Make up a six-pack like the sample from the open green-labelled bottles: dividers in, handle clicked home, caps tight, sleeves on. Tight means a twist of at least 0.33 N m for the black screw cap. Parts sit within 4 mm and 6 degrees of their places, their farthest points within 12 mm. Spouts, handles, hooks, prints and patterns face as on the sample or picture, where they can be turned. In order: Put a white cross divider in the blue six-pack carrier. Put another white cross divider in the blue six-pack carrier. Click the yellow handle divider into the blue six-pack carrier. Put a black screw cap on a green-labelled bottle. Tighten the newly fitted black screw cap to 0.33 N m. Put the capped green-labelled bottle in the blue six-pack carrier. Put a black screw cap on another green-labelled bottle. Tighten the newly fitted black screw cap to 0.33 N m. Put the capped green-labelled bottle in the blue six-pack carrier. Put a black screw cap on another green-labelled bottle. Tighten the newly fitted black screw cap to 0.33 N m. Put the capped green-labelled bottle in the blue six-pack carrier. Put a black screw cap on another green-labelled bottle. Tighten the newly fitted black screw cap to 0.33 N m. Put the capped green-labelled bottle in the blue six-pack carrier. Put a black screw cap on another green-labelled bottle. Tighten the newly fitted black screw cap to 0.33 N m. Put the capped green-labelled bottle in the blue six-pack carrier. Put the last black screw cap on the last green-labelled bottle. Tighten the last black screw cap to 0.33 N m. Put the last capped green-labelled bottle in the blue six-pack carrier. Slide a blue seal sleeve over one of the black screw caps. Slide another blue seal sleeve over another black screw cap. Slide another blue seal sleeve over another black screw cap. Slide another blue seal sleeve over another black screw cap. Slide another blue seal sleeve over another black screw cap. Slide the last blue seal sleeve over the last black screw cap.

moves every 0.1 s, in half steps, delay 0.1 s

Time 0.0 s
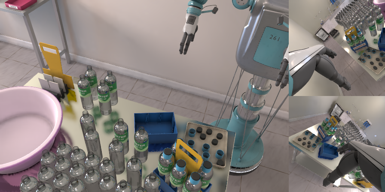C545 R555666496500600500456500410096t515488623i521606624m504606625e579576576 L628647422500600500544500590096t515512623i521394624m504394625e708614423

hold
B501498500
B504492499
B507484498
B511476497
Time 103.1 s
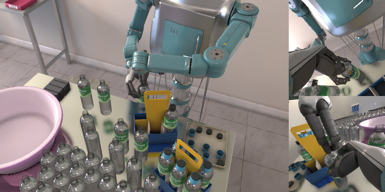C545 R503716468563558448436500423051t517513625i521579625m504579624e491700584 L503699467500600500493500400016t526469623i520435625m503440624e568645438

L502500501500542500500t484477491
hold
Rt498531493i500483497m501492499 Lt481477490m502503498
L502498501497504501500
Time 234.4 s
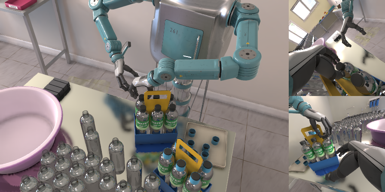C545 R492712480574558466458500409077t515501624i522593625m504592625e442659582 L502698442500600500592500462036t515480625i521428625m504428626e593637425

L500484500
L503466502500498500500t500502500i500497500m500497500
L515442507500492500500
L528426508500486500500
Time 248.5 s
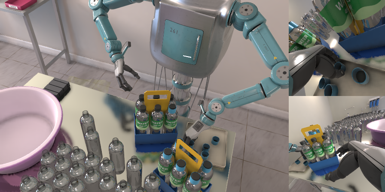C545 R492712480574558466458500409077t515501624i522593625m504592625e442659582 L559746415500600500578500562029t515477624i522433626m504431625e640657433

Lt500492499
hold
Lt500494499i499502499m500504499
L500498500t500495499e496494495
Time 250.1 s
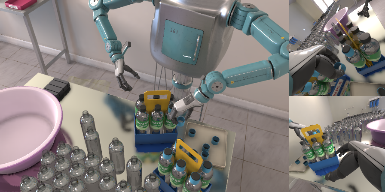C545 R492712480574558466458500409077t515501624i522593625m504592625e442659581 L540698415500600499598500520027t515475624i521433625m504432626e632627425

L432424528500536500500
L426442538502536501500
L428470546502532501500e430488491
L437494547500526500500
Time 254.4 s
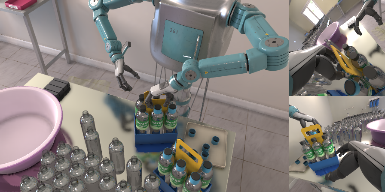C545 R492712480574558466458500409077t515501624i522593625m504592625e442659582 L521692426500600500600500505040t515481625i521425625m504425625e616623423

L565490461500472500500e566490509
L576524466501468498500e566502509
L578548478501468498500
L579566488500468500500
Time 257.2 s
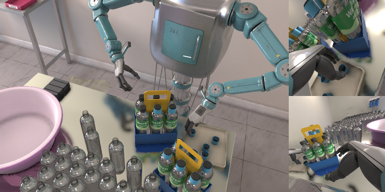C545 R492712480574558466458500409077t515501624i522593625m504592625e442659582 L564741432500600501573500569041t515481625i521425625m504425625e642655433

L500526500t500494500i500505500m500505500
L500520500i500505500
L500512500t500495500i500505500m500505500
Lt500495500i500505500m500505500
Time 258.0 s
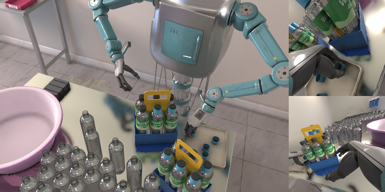C545 R492712480574558466458500409077t515501624i522593625m504592625e442659582 L564746432499600501573500569029t515475625i521432626m504431626e641657434

Lt500493499i500504499m500503499
Lt500495499i500505499
L500498500
L500488500e498490496
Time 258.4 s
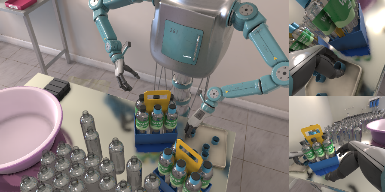C545 R492712480574558466458500409077t515501624i522593625m504592625e442659582 L564746432499600501573500569028t515474624i521432625m504431625e641657434

L498472499e502480494
L494448494500502500500e510468492
L490428486500508500500e513456491
L478414474500516500500
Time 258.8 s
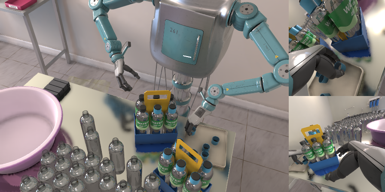C545 R492712480574558466458500409077t515501624i522593625m504592625e442659582 L563738431499600501574500568028t515475624i521432625m504431625e643651432

L471410463500520500500
L465410459500524500500
L459410460500526500500
L452410464500526500500e471432482
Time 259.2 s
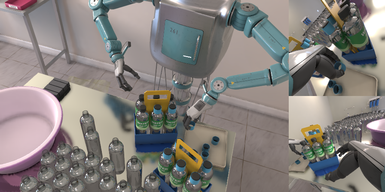C545 R492712480574558466458500409077t515501624i522593625m504592625e442659582 L556719424499600500583500555028t515475624i521432625m504431625e643638430

L444414469500526500500e462432481
L437418476500528500500
L430422484501528498500
L424428489501528498500
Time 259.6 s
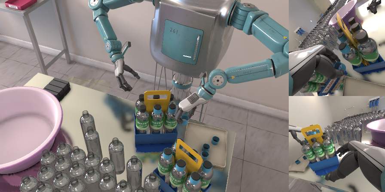C545 R492712480574558466458500409077t515501624i522593625m504592625e442659581 L544701418500600500593500538028t515475624i521432625m504431625e633625426

L417436497500530500500
L409448509499534502500
L404460520500536500500
L402476530500536500500
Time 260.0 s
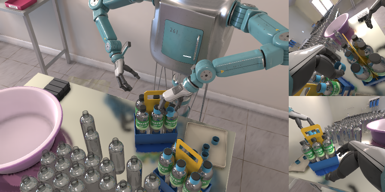C545 R492712480574558466458500409077t515501624i522593625m504592625e442659581 L526688418500600500599500516028t515475624i521432625m504431625e616619423

L404488536500534500500
L416496534500530500500e415518503
L432500528499524502500t501494499e432512506
L460510517499516502500
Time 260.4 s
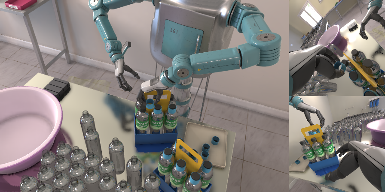C545 R492712480574558466458500409077t515501624i522593625m504592625e442659582 L507686425501600501600499492028t515475624i521432625m504431625e599622424

L484518506
L497516501
hold
hold
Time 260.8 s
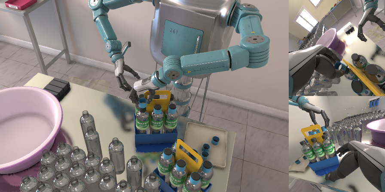C545 R492712480574558466458500409077t515501624i522593625m504592625e442659582 L503689426500600500599500487028t515475624i521432625m504432625e596624424

hold
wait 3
L500502500
L503506499
L503510499
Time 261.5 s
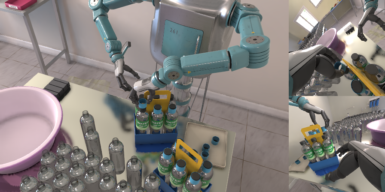C545 R492712480574558466458500409077t515501624i522593625m504592625e442659582 L503689426500600500599500487028t515475624i521432625m504432625e597624424

L503512499
L500512500
L500512500
L500508500
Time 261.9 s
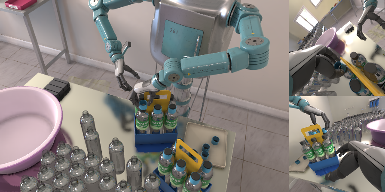C545 R492712480574558466458500409077t515501624i522593625m504592625e442659582 L504692426500600500599500487028t515475624i521432625m504432625e597625424

hold
hold
L500506500
L500514500
L500520500
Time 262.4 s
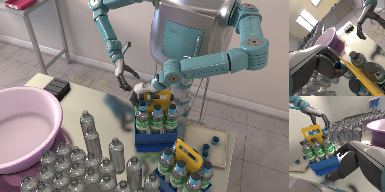C545 R492712480574558466458500409077t515501624i522593625m504592625e442659582 L504693426500600500599500487028t515475624i521432625m504432625e596626424

L499522502
L499522502
L498518499t501495499i500503499
Lt500498500i500501500m500501500
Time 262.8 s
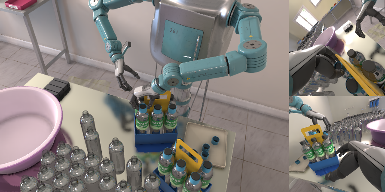C545 R492712480574558466458500409077t515501624i522593625m504592625e442659582 L504697426500600500599500487028t515475624i521432625m504432625e596629424

L500502500500502500500t500501500i500499500m500499500
Lt500501500i500499500m500498500
Lt500502500i500498500m500498500
L501500498500498500500t500502500i500497500m500497500
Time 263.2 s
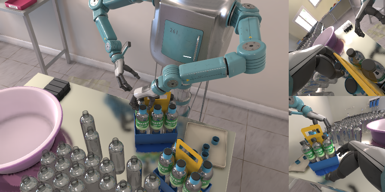C545 R492712480574558466458500409077t515501624i522593625m504592625e442659582 L504698426500600500599500486031t515476625i522431625m504430625e596629424

Lt500504500i500496500m500496500
L500500500m500497500
hold
hold
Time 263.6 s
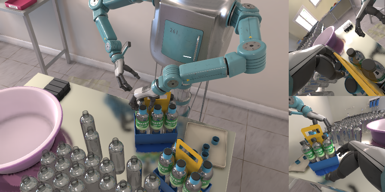C545 R492712480574558466458500409077t515501624i522593625m504592625e442659582 L504698426500600500599500487038t515480625i522427625m504426625e596629424

hold
L500488500
L503476499t500501500i499499500m500499500
L513460494e515476498
L530454491500502500500i500499500e531472496
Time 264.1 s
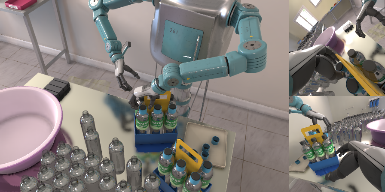C545 R492712480574558466458500409077t515501624i522593625m504592625e442659582 L504695426500600500599500487039t515480625i521426625m504426625e597626424

L555458481500504500500e556480493
L579474472500504500500e578494493
L590496467502504501500e588504497
L593516466
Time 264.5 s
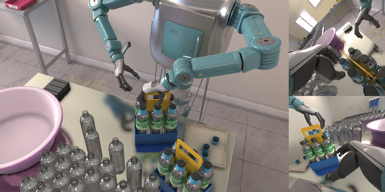C545 R492712480574558466458500409077t515501624i522593625m504592625e442659582 L517687421500600500599500485040t515481625i521426625m504425625e612624423

L593532469501502498500
L591540473
L586548477500502500500
L585556483500502500500e566526516
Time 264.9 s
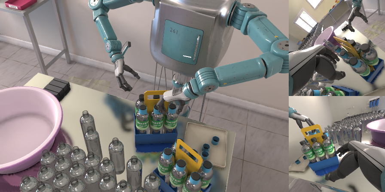C545 R492712480574558466458500409077t515501624i522593625m504592625e442659582 L536694415500600500599500483040t515481625i521425625m504425625e629630424

L580564489e558524518
L576568492501502498500e552524519
L574570492
L576570492498502499500
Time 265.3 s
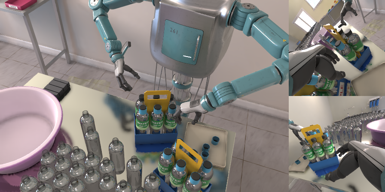C545 R492712480574558466458500409077t515501624i522593625m504592625e442659582 L553708413500600501598501482040t515481625i521425625m504425625e641636428

L575570493498502499500
L575568493
L568564494500502500500
L559556493
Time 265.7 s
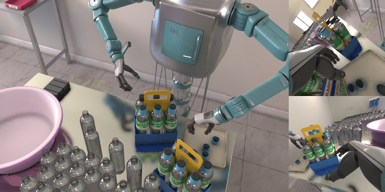C545 R492712480574558466458500409077t515501624i522593625m504592625e442659582 L569722411500600500598500481040t515481625i521425625m504425625e649642433

L543540496
L527524498
L513512499
hold
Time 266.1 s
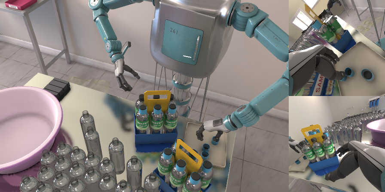C545 R492712480574558466458500409077t515501624i522593625m504592625e442659582 L577730411500600500598500480040t515481625i521425625m504425625e651644435

hold
hold
hold
L499508502
L499520502
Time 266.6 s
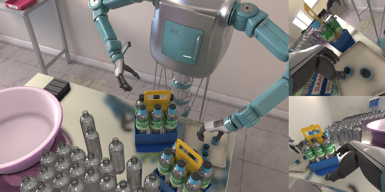C545 R492712480574558466458500409077t515501624i522593625m504592625e442659582 L577731411500600500598500480040t515481625i521425625m504425626e651644435

L500532500
L500538500
L500538500e483514494
L498534499e483512494
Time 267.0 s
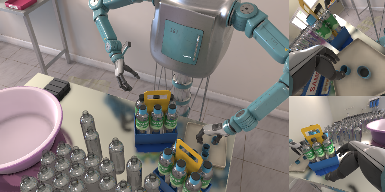C545 R492712480574558466458500409077t515501624i522593625m504592625e442659581 L577738411500600500598500480040t515481625i521425625m504425625e648648434

L498530499
L499530502t500496500i500503500m500503500
L500526500t500494500i500505500m500505500
L502520501m500505500
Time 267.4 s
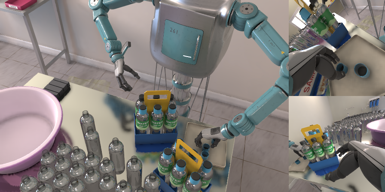C545 R492712480574558466458500409077t515501624i522593625m504592625e442659581 L577744411500600500598500480035t515478625i521428625m504428626e646651434

L500512500t500495500i500505500m500505500
L501504498500502500500t500495500i500505500m500505500
Lt500501500i500505500m500501500
L500500500501500498500t500496499i500501499m500501499
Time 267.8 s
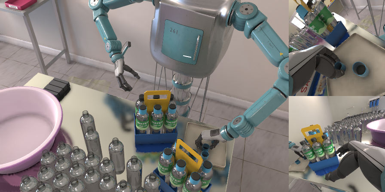C545 R492712480574558466458500409077t515501624i522593625m504592625e442659581 L577746411500600500598500479028t515476625i521432626m504432626e645652434

Lt500493498i500501499m500501499
hold
Li499503500m500503500
Li499504499m500504499
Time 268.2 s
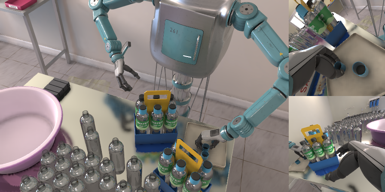C545 R492712480574558466458500409077t515501624i522593625m504592625e442659581 L577746411500600501598500480028t515474624i521431625m504431626e645652434

L500498500
L500488500
L499472502
L496448507
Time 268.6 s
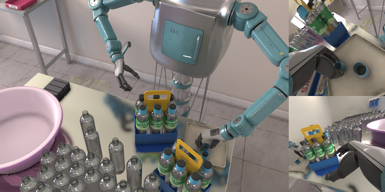C545 R492712480574558466458500409077t515501624i522593625m504592625e442659581 L577743411500600500598500480027t515474624i521432625m504432625e646650434

L490426515500502500500
L481412526500506500500
L472408537500508500500e519454503
L467408545500508500500e512458500
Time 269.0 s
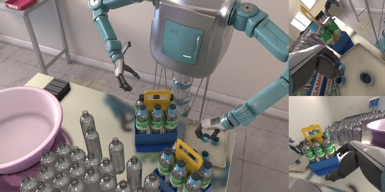C545 R492712480574558466458500409077t515501624i522593625m504592625e442659581 L573726416500600500597500476027t515474624i521432625m504432625e651641434

L463410547500508500500e506464499
L458412547502508501500e502466497
L452414545502510501500
L448418548503510499500
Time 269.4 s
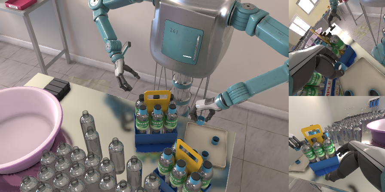C545 R492712480574558466458500409077t515501624i522593625m504592625e442659582 L565707426500600500596500470027t515474624i521432625m504432625e651634434

L443422549501510498500
L441424548500510500500
L438426548502510501500
L432438547502512501500
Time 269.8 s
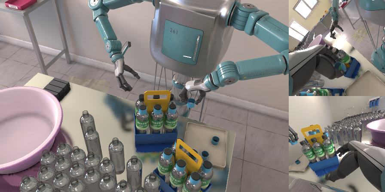C545 R492712480574558466458500409077t515501624i522593625m504592625e442659582 L552690436500600500593500464027t515474624i521432625m504432625e643628429

L425456543500516500500e426474472
L422480533500516500500e417482473
L430502524502514501500e420494480
L455518514502510501500e448506488
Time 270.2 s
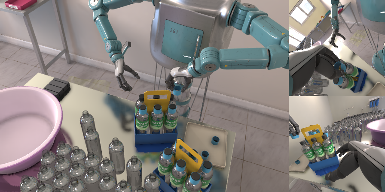C545 R492712480574558466458500409077t515501624i522593625m504592625e442659581 L537685443501600500589499454027t515474624i521432625m504432625e627625424

L482522505e477514495
L497518501e494508498
Le500502500
hold
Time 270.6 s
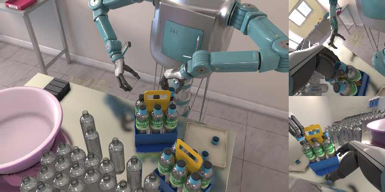C545 R492712480574558466458500409077t515501624i522593625m504592625e442659581 L534688444501600500588500452027t515474624i521432625m504432625e624626423

hold
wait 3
L500502500
L500506500
L501510498
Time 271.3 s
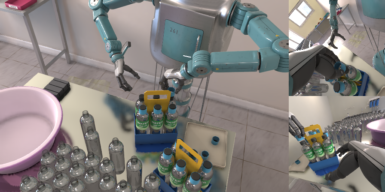C545 R492712480574558466458500409077t515501624i522593625m504592625e442659581 L534689444500600500588500452027t515474624i521432625m504432625e624627423

L501512498
L502512501
L502512501
L500510500
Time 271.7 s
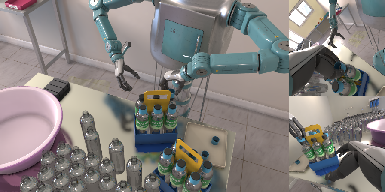C545 R492712480574558466458500409077t515501624i522593625m504592625e442659581 L535691444500600500588500452027t515474624i521432625m504432625e624628423

hold
hold
hold
L500506500
L500512500
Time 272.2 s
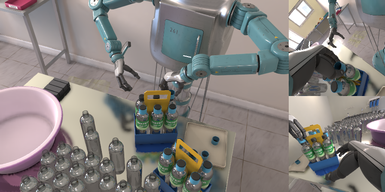C545 R492712480574558466458500409077t515501624i522593625m504592625e442659581 L535692444500600500588500452027t515474624i521432625m504432625e624628423

L500520500499500502500
L500522500
L502520501
L500516500t500496499i500502500m500502499
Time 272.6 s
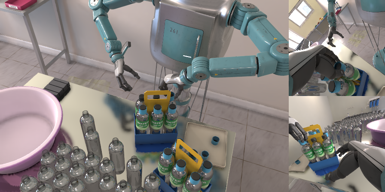C545 R492712480574558466458500409077t515501624i522593625m504592625e442659581 L535696444500600500588500452027t515474624i521432625m504432625e623631423

Lt500499500i500501500m500501500
Lt500501500i500499500m500499500
L500500500t500501500i500499500m500498500
Lt500502500i500498500m500498500
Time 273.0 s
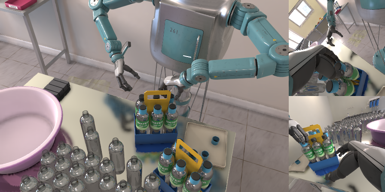C545 R492712480574558466458500409077t515501624i522593625m504592625e442659581 L535698444500600500588500452030t515476624i521431625m504431625e623631423

Lt500502500i500497500m500497500
Lt500503500i500497500m500496500
Lt500503500
Li500498500
